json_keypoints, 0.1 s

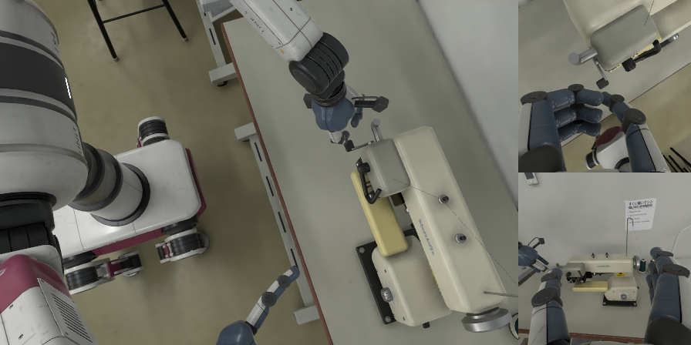R 422 -442 1126, 99 10 -7, 10 -100 -2, 126, tips 0 -75 145, 23 74 147, 0 74 147, -23 74 147. L 625 -139 975, 28 -28 -92, -59 -81 6, 0, tips 0 0 145, 23 -11 108, 0 -11 108, -23 -11 108. Camera 374 -343 1755, 7 22 -97, 95 -31 0
{"right": {"points": [302.9, -454.0, 1133.9, 414.9, -369.6, 1126.9, 429.1, -515.0, 1124.1], "thumb": [0.0, -75.3, 145.1], "index": [23.0, 73.6, 146.7], "middle": [0.0, 73.6, 146.7], "ring": [-23.0, 73.6, 146.7]}, "left": {"points": [590.9, -106.0, 1085.5, 619.1, -147.5, 976.0, 630.9, -131.4, 974.7], "thumb": [0.0, 0.2, 145.1], "index": [23.0, -11.2, 108.3], "middle": [0.0, -11.2, 108.5], "ring": [-23.0, -11.2, 108.3]}}

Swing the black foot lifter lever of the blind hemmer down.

{"right": {"points": [303.2, -453.7, 1133.7, 415.2, -369.2, 1126.7, 429.4, -514.6, 1123.9]}, "left": {"points": [592.2, -106.5, 1081.5, 620.6, -148.1, 972.1, 632.4, -132.0, 970.9], "thumb": [0.0, 0.5, 144.9], "index": [23.0, -11.6, 108.2], "middle": [0.0, -11.8, 108.1], "ring": [-23.0, -11.6, 108.2]}}
